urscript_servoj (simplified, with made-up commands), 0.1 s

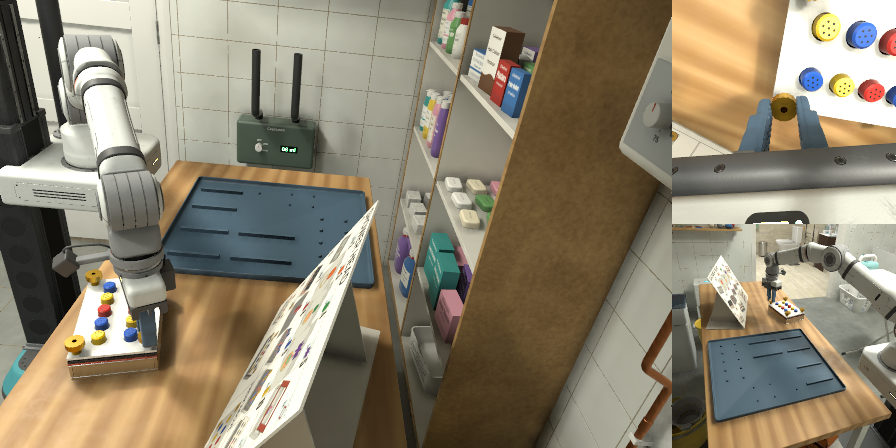R joints 62 60 49 0 71 88, 407 -639 76, 0 0 -100, -51 86 0, 23. Torso joints 485. Base. Camera 643 -1196 614, 4 86 -50, 99 1 10
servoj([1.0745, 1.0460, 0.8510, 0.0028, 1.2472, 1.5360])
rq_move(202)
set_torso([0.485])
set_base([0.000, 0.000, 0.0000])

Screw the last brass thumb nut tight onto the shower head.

servoj([1.0740, 1.0474, 0.8460, 0.0037, 1.2492, 2.0333])
rq_move(213)
